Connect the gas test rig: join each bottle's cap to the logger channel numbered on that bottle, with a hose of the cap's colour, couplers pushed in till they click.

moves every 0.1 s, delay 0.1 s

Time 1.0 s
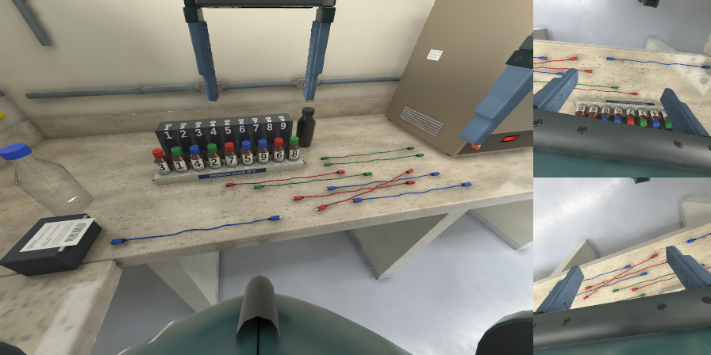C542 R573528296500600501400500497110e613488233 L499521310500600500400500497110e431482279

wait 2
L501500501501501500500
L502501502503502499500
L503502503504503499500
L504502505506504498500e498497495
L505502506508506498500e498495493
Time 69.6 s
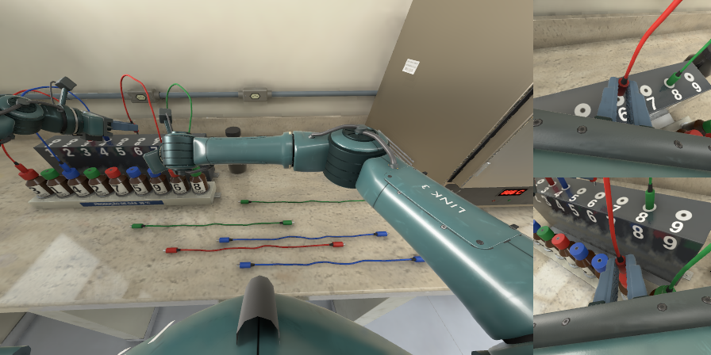C542 R430576355442550564574500567012e535543310 L395566381541550577588500453012e373533264

R501502501500500501500 L500503500
R501504501499500501500 L501506500
R501506501 L501508501
R500506501e499499500 L501508501
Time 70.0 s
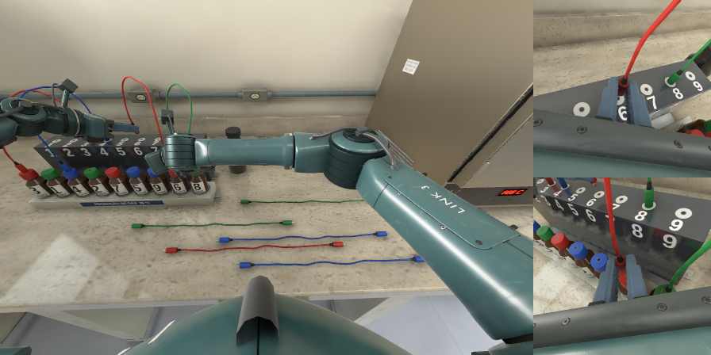C542 R430577356442550564574501567012e536544310 L396568381541550577588500453012e373533264

R500506501 L501507500499500500500
R500505501 L501505500
R500505500 L500504500
R500506500 L500506500
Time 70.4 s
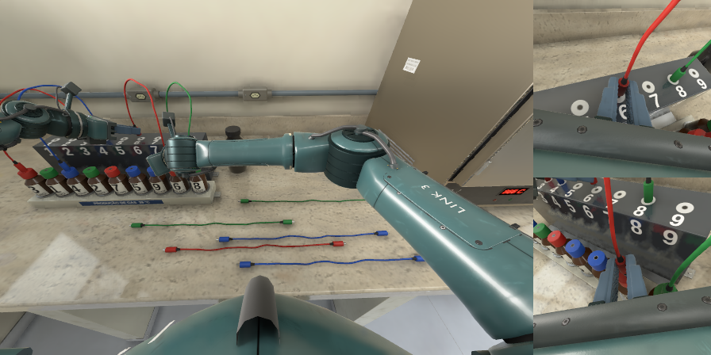C542 R430578356442551564574501567012e536544310 L396569381541550576588500453012e373534265

R500506500499500500500 L500507500
R500507500 L500508500499500501500
R500510501498500499500 L499512500497500501500
R500514501497501498500 L499517501
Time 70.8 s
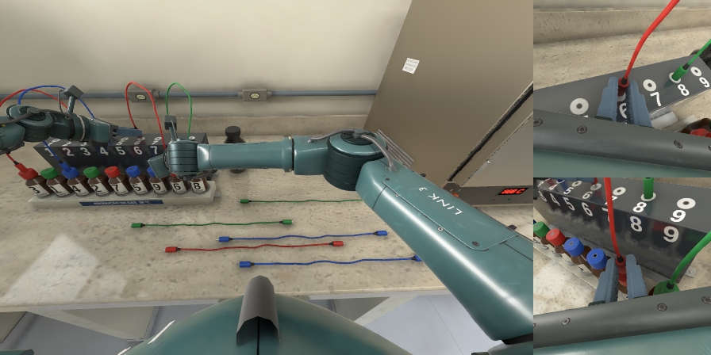C542 R430580356441550564574502567012e535545310 L396571382540550577588501453012e373535265

R499517502497501497500 L499521501496500501500
R499520501496500497500 L499525501495500501500
R499523502 L499530501494500501500
R499526502495500496500 L499534501493501502500
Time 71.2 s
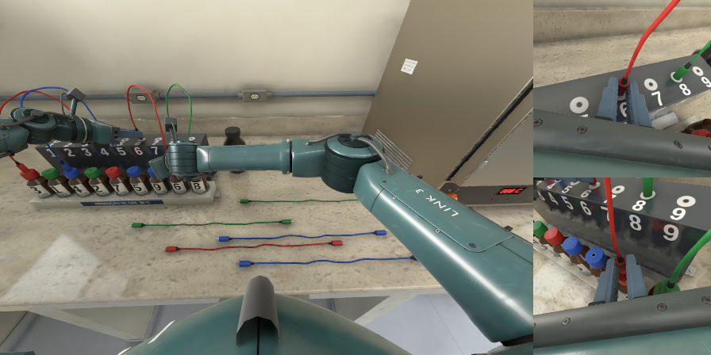C541 R429581357441550564574502567012e534546311 L395572383540549577589501454012e372535267

R498526502 L499534501
hold
hold
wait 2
R499516502496500497500 L499522501494501501500
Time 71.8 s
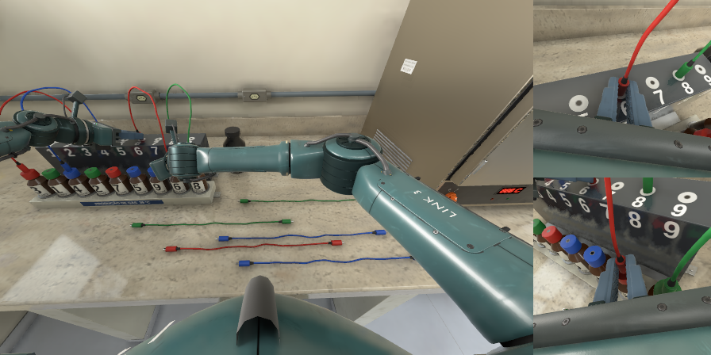C541 R429582358442551564574501567012e533547311 L395573383540550577589501454012e372536267

R499510501497500498500 L499514501495501501500
R500505501498500499500 L500507500497501501500
R500500500500500500500 L500501500499501500500
R500498500 L500499500
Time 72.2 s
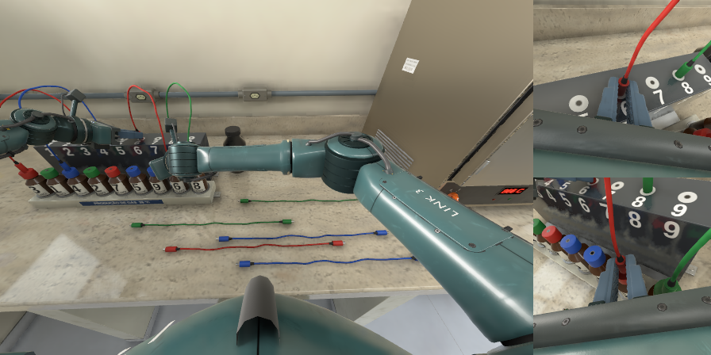C542 R430581356442551563574501567012e535546310 L396573382540550577589501454012e373536265

R500496500 L500497500
hold
hold
R500496500501500501500
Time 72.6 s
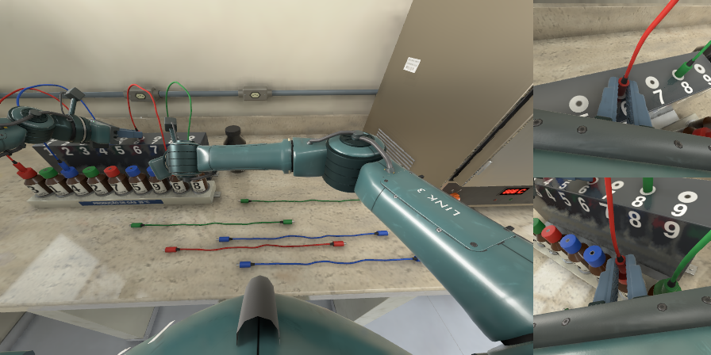C542 R430581356442552563574501567012e535546310 L396573381541551576588500453012e373535265

hold
hold
R500496500501500501511 L500497499501500500511
hold
R501497499 L500498499
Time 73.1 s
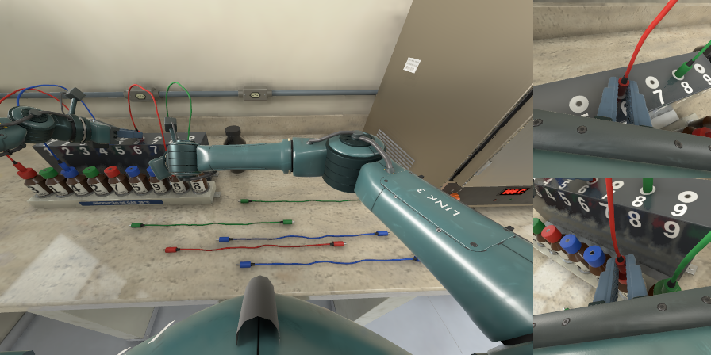C542 R430581356442552563574502567014e535546310 L396572381541551576588500453014e373535265

hold
hold
R501500499 L500500499
R503497496 L498497495
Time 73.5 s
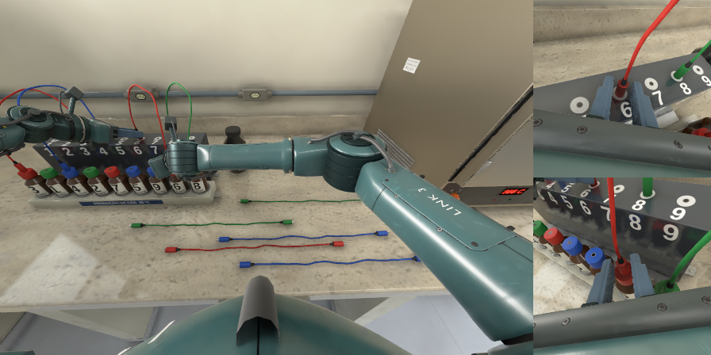C542 R430580356442551563574502567023e536546310 L396572381541550576588500453023e373535265

R506492493 L496493491
R509489490 L492489484
R512486489500500499500 L488488475499500501500
R512485487499499498500 L481488464499501502500
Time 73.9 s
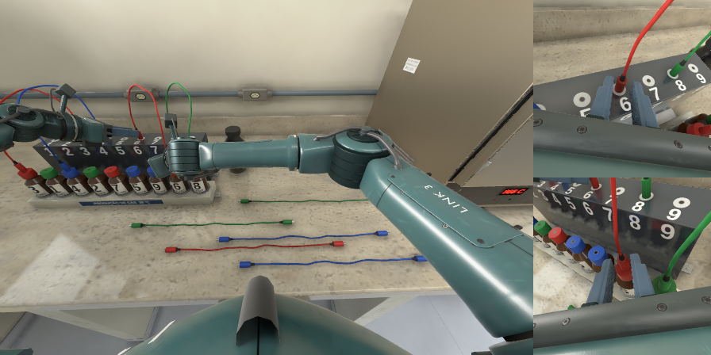C542 R432577353442551564574502567023e538544311 L394569378541550576588500453023e371535261

R511485488499498497500 L476491454499502502500
R509487489499498496500 L472493448498502503500
R509487490498498496500e507482500 L471495445497503504500
R514489489497498495500e511482501 L478497446497504505500e496518456
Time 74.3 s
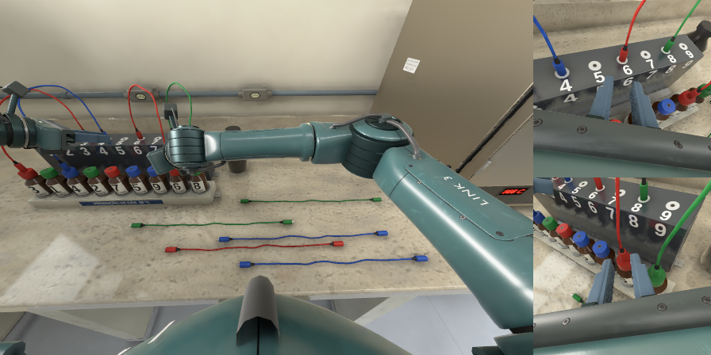C542 R437572349442553562573500568023e543539312 L386565362540552575588502452023e366538243

R523492487497497493500 L489499451496504506500
R535497485496495490500 L508502460494506509500
R548503483494494486500 L528507470491508513500
R558506482493493484500 L542509477490509515500
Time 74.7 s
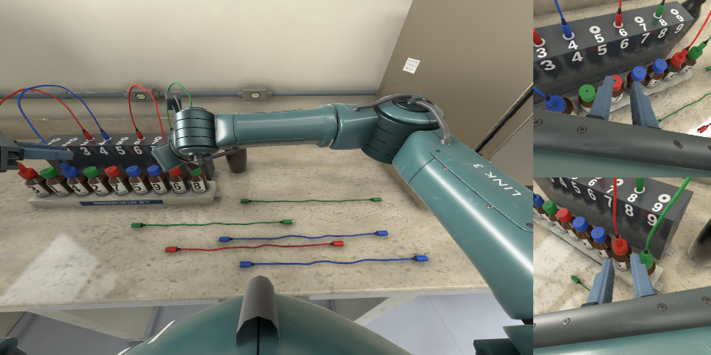C542 R447567343446562556569495572023e551532313 L380564339539561569584507446023e365544228

R563508481493492483500 L549510480490509516500
R565509480493492482500e546486492 L551510481490509516500
R565509480492492482500e544486489 L551510481489510516500
R566509480492492482500 L549510481489510515500
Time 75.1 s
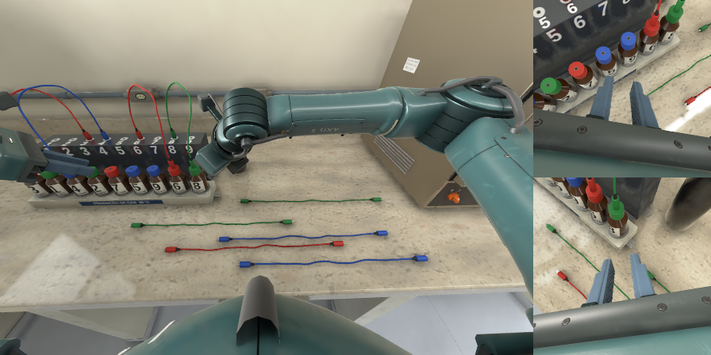C542 R472570334457578544559487580023e570526311 L399568330530578555574517434023e365543229

R566508480492492482500 L549510481489510515500
R567507480492493482500 L549510481489509516500e505477538
R567507480492493482500 L549509481490509516500
R567508480492492482500 L549508481490509516500
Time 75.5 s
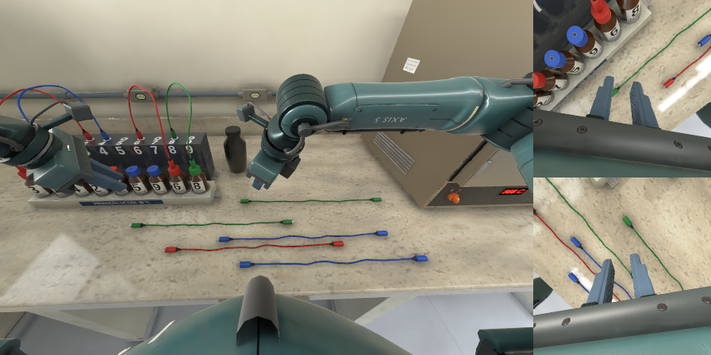C542 R500573326474591531546483587023e589523304 L420572322517591538559521422023e366536242

R567507480492492482500 L549509481489510515500
R565507481492492482500 L547509482489509515500e531468558
R563508481493493483500 L545510482490509515500e538467556
R559512483493493484500 L542513483491508514500e543474553
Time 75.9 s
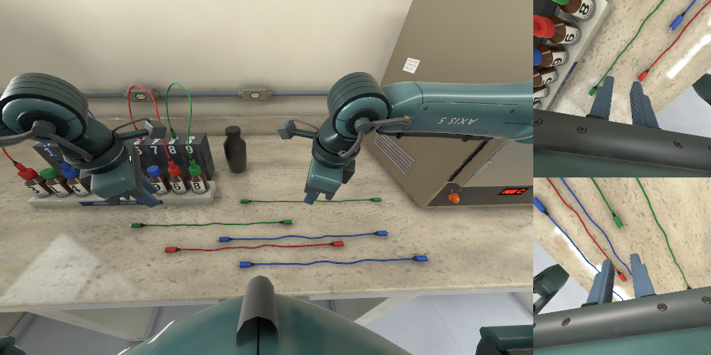C542 R527576317495598519530483594023e604524295 L440575314499597523543521412023e375523265

R553516485494494486500 L538516485492507512500e544482547
R547520487495495487500 L533520488493506510500e544489541
R543522488495496488500 L530522489494506509500
R541523488495496489500 L530522489494506509500
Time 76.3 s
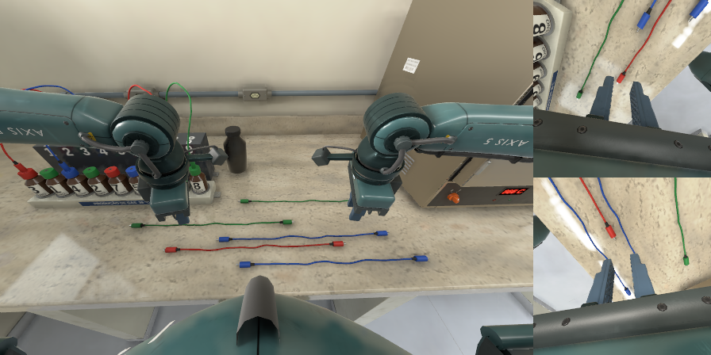C542 R550583310513598511518486597023e615527285 L457582308483598512529517406023e394514286

R541523489496495490500 L530523489494506509500
R541523489496495490500 L530522489494505509500
R541522488496495489500e515510478 L529522489494505509500
R540522488496496490500e514509477 L529522489494506509500
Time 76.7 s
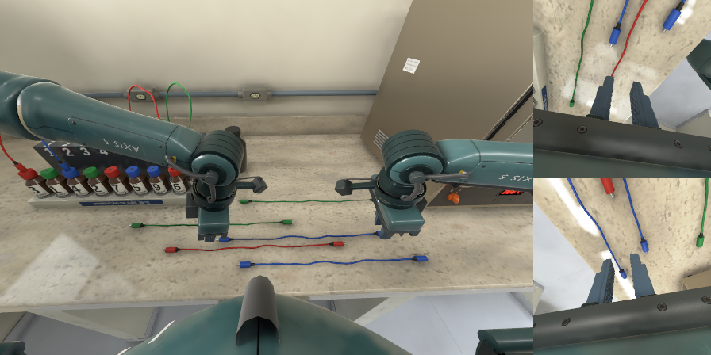C542 R568593305528596507510490599023e623533276 L470592303470595505519512403023e415516299

R540522489496496490500 L530522489494506509500
R539522489495496490500 L530521490494505508500
R538521489496496490500 L528521490494505508500
R531517491497496492500 L523517492495505507500
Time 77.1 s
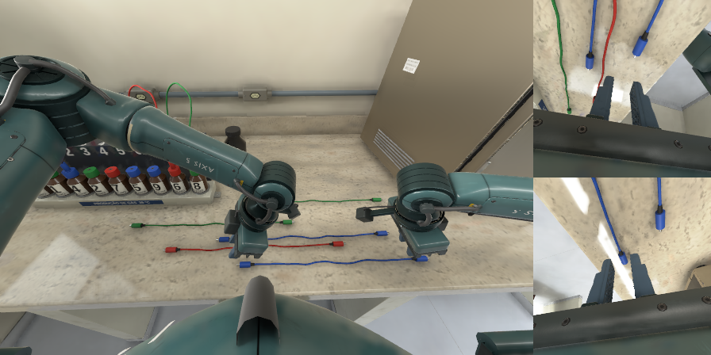C542 R583601301540592503503495600023e628538267 L481600299459591501511506401023e437522307

R522512493497497494500 L517512494497503505500
R513506496 L509507497499502503500
R505502499500500498500 L503503499
hold
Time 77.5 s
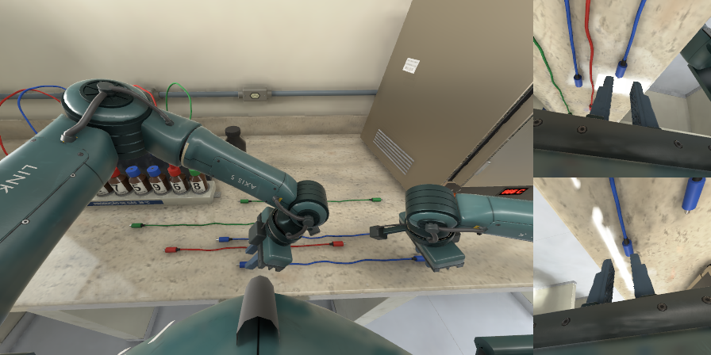C542 R595608297549587501498500600023e631541260 L490606296450587498505500400023e449528308

R499500500500500500500
hold
R500500500
R500501501 L499501500
R502504503 L497504501499500500500
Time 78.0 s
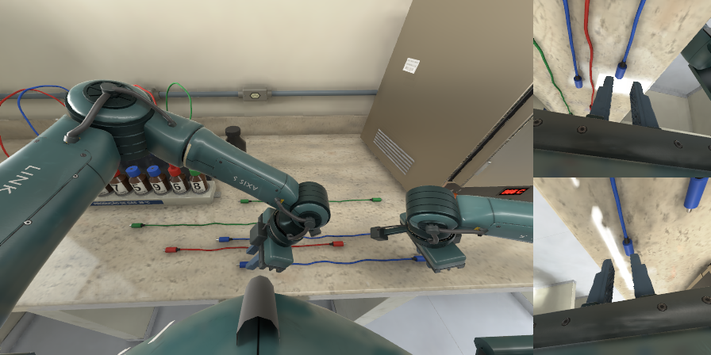C542 R595608297550587501498500600023e631541260 L490606296450587498505500400023e450528308

R503507505 L495509501499501500500
R504510506 L493513502
R504512506 L493515502500501500500
R502513505 L496514501
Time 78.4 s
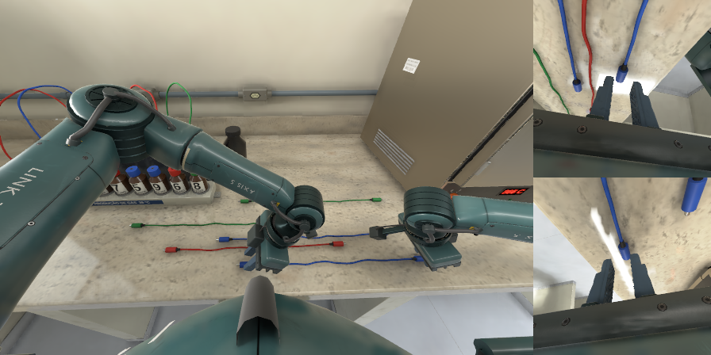C542 R596611299550587501498500600023e631541261 L488610296450587498504500400023e449529308

R500511502 L499511500
R500508500 L500508500
R500505500 L500505500
L500503500
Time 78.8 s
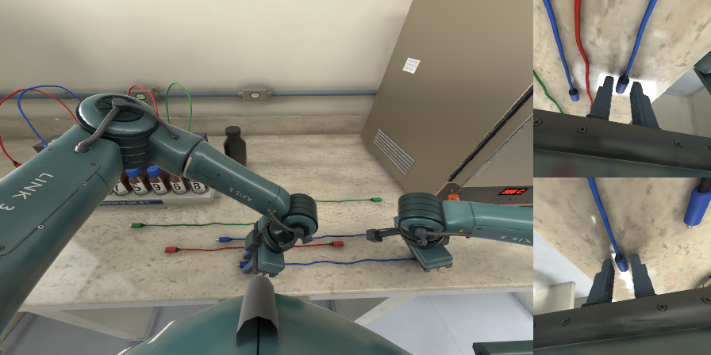C542 R597615300550587501498500600023e630542263 L487615297450587498503499400023e449532309

R500501500 L500501500
hold
hold
R500501500500500500477 L500501500500500500477
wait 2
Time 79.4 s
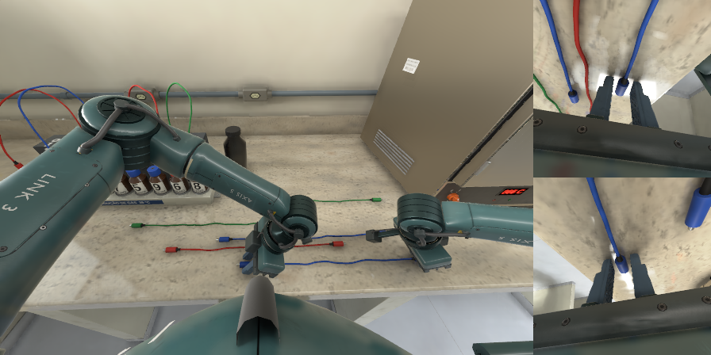C542 R597616300550587501498500600020e630542263 L487615297450587498503500400021e449533309

hold
hold
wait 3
R500500500 L500499499
R500497500 L500496499
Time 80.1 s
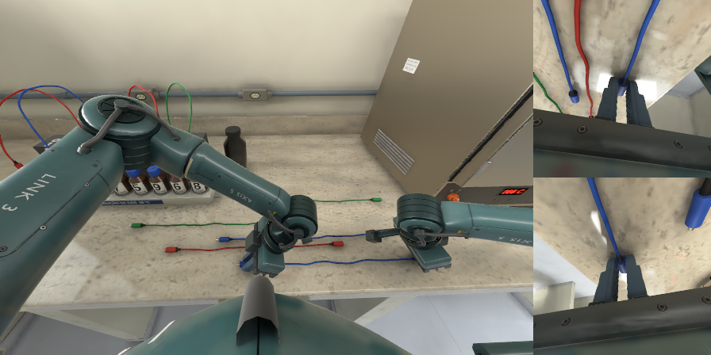C542 R597616300550587501498500600012e630542263 L487615297450587498503500400012e449533309

R498489501 L500489501500500499500
R494480501500500502500 L500480502501499498500
R485474504502502506500 L496474505504496495500e482478497
R474471507504504510500 L489471509508493491500e469471494
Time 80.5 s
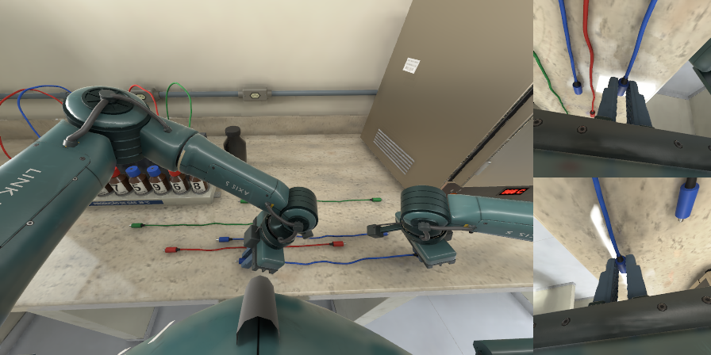C542 R595610300548588501498499600012e630541262 L487609297452588499504501400012e447530308

R463469511505505515500e497486507 L482469513511489487500e452473491
R454469515506507520500 L476469517513486483500e438476485
R450470517507508523500 L473470519515485481500e433479478
R448470517507508523500 L473469519516485481500e433483471
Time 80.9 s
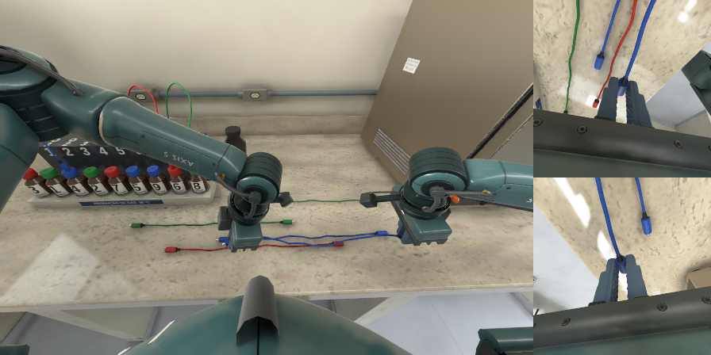C542 R578597306526597506508492599012e629536265 L479596303471595508523515404012e428518304

R447470518508508523500 L473469520516485481500e434491466
R446473519508508523500 L472471521515485481500e437498461
R442477520508508524500 L469474523516484481500e439506457
R439483521507508523500 L467479524516484481500e443514453
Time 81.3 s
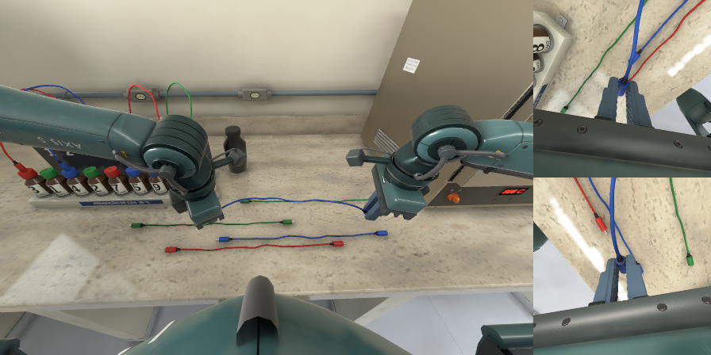C542 R555584314493599516524486596012e626532270 L467583312495596527550526417012e400514290

R436489522507508523500 L465483525515485481500e450521451
R434492523508508523500 L464484526515485481500
R433492524508508523500 L463484527516485481500
R433492524508508523500 L462484527516485481500
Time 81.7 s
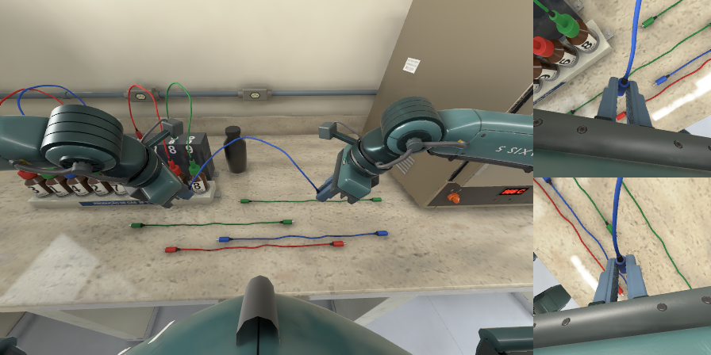C542 R532579322468591527538487591012e619530281 L454577321511588546571526434012e378522269

R434492524508508523500e472507531 L462484526516485481500
R434492525509508523500e470511531 L462483526516485481500
R436492524508507522500e465517531 L462483525515485482500
R439491522508507522500e465524528 L463484524514486482500
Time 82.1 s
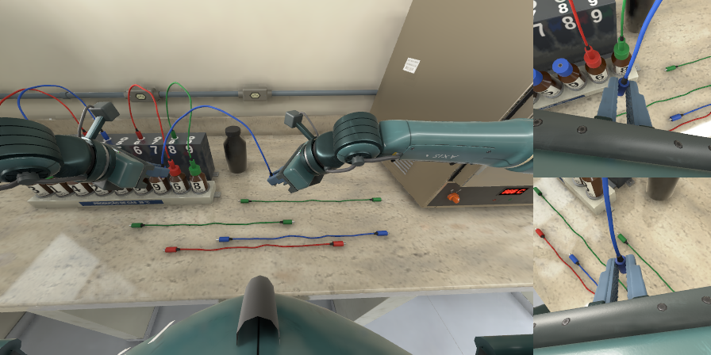C542 R500575333443570543554493584012e607533294 L435569334521567571591514460012e367534248

R449492519507507519500 L469487520512488485500
R464495514505505513500 L477490514509491489500
R480496509503503508500 L487493508505495494500
L495497504502498498500
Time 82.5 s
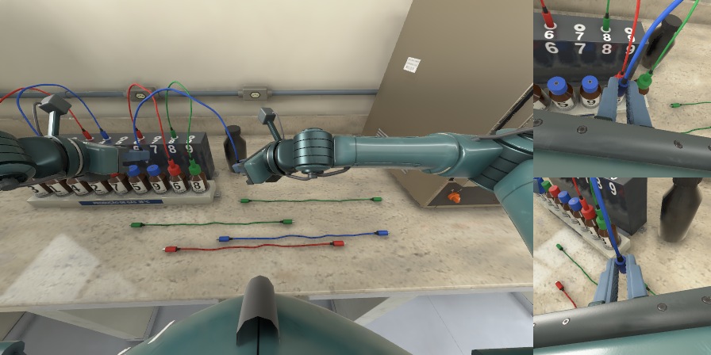C542 R481571340432552552561500579012e594542304 L424564341520551583597500476012e366540237

R499500501
R500501500501500500500
L500501499500500500500
hold
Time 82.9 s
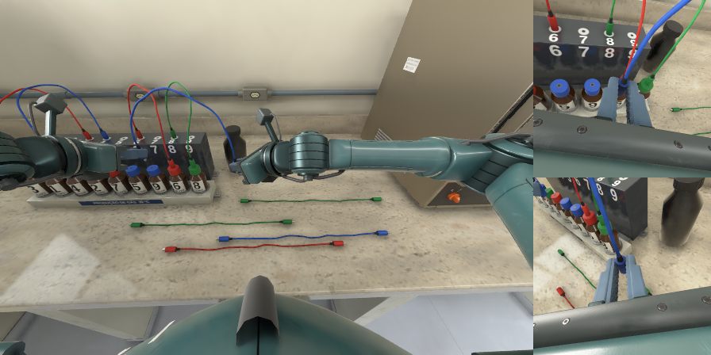C542 R480571341432550553561500579012e592544305 L423563342520550584597500477012e365540237

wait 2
B500501500
B500505500
B500511500
B500517500
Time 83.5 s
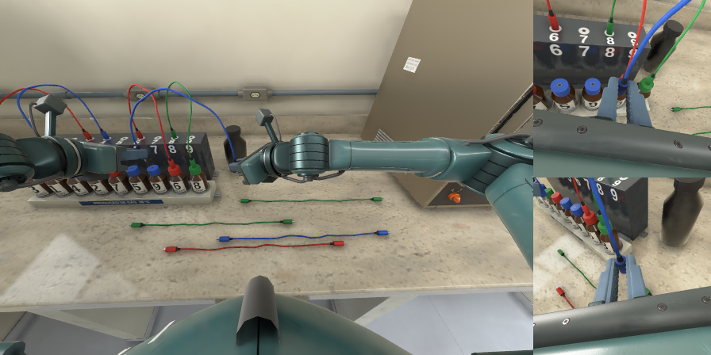C542 R480571341432550553561500579012e592544305 L423563341520550584597500477012e365540236

B500521500
B500525500
B500530500
B499533500
